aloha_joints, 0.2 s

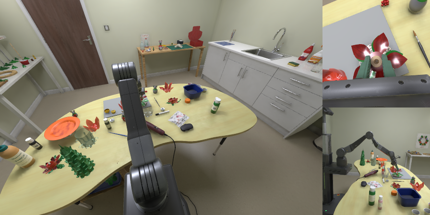R joints -7 62 59 -14 31 24, 824 2 105, 50 -6 -87, -12 -99 0, 24. Torso joints 448. Base. Camera -85 -17 738, 73 -15 -66, -20 -98 0
[-0.121, 1.084, 1.024, -0.238, 0.532, 0.415, 0.22, 0.448, 0.000, 0.000, 0.000]

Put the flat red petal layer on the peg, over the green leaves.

[-0.119, 1.106, 1.025, -0.246, 0.511, 0.423, 0.20, 0.448, 0.000, 0.000, 0.000]
